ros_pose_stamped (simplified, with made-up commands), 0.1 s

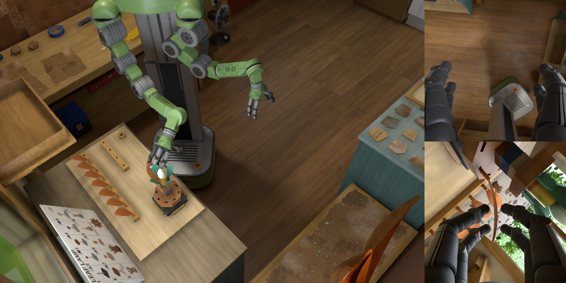R 667 62 183, 85 -35 -39, 53 54 66, 16, tips 18 -16 146, 18 16 147, -18 16 147, -18 -16 147. L 237 536 117, 8 18 -98, 77 -64 -5, 126, tips 18 74 147, 18 -74 147, -18 -74 147, -18 74 147. Base. Camera 1525 479 1540, -59 -10 -80, -8 99 -6
right_pose: {position: {x: 0.6665, y: 0.0625, z: 0.1834}, orientation: {x: 0.467, y: 0.692, z: 0.112, w: 0.539}}
right_gripper: {position: 0.0159}
right_thumb: {thumb_x: 0.0184, thumb_y: -0.0155, thumb_z: 0.1464}
right_index: {index_x: 0.0184, index_y: 0.0164, index_z: 0.1471}
right_middle: {middle_x: -0.0184, middle_y: 0.0157, middle_z: 0.1465}
right_ring: {ring_x: -0.0184, ring_y: -0.0157, ring_z: 0.1470}
left_pose: {position: {x: 0.2373, y: 0.5359, z: 0.1174}, orientation: {x: -0.902, y: -0.419, z: -0.077, w: 0.066}}
left_gripper: {position: 0.1261}
left_thumb: {thumb_x: 0.0184, thumb_y: 0.0740, thumb_z: 0.1466}
left_index: {index_x: 0.0184, index_y: -0.0741, index_z: 0.1465}
left_middle: {middle_x: -0.0184, middle_y: -0.0741, middle_z: 0.1465}
left_ring: {ring_x: -0.0184, ring_y: 0.0741, ring_z: 0.1465}
base: {forward: 0.0000, left: 0.0000, turn_left: 0.000}

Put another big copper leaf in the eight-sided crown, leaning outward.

right_pose: {position: {x: 0.6476, y: 0.0476, z: 0.2060}, orientation: {x: 0.438, y: 0.708, z: 0.170, w: 0.527}}
right_gripper: {position: 0.0166}
right_thumb: {thumb_x: 0.0184, thumb_y: -0.0170, thumb_z: 0.1464}
right_index: {index_x: 0.0184, index_y: 0.0174, index_z: 0.1465}
right_middle: {middle_x: -0.0184, middle_y: 0.0173, middle_z: 0.1465}
right_ring: {ring_x: -0.0184, ring_y: -0.0173, ring_z: 0.1465}
left_pose: {position: {x: 0.2365, y: 0.5353, z: 0.1181}, orientation: {x: -0.902, y: -0.419, z: -0.078, w: 0.067}}
base: {forward: 0.0001, left: 0.0001, turn_left: 0.000}
